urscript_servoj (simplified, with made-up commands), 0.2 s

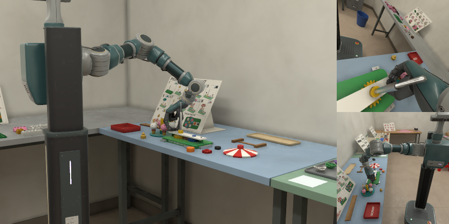R joints 111 50 112 89 73 90 -1, 157 -565 57, 0 -1 -100, 64 77 0, 20, tips 15 30 124, 24 65 125, 6 64 125, -10 40 64, -21 39 57. Torso joints 655. Base. Camera -1556 307 424, 89 -44 -15, -44 -90 0
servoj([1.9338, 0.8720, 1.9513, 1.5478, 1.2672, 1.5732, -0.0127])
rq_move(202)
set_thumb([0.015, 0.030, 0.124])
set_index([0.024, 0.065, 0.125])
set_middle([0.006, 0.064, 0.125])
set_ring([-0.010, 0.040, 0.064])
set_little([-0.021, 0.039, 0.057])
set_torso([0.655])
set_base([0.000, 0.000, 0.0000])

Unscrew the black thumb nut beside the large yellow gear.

servoj([1.8911, 0.8453, 1.9837, 1.4808, 1.1330, 1.5874, -0.1655])
rq_move(242)
set_thumb([0.016, 0.040, 0.121])
set_index([0.023, 0.058, 0.123])
set_middle([0.006, 0.058, 0.123])
set_ring([-0.010, 0.040, 0.061])
set_little([-0.020, 0.039, 0.055])
set_base([0.000, 0.000, -0.0005])
